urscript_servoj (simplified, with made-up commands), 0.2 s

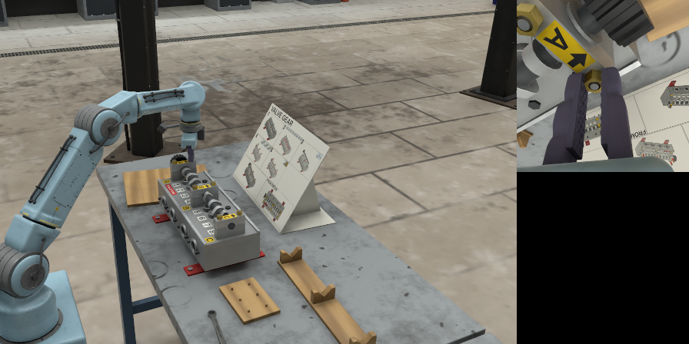R joints -30 40 -8 57 -26 100 18, 609 278 181, -1 0 -100, 42 91 -1, 12. Torso joints 439. Base. Camera 83 -1295 922, 39 81 -43, 90 -43 1
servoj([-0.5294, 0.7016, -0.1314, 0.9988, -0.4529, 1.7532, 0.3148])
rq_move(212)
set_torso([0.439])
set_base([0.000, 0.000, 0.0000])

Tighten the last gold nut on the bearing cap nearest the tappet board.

servoj([-0.5745, 0.7102, -0.2400, 0.9915, -0.3895, 1.7611, 0.7290])
rq_move(254)
set_base([0.000, 0.000, -0.0002])
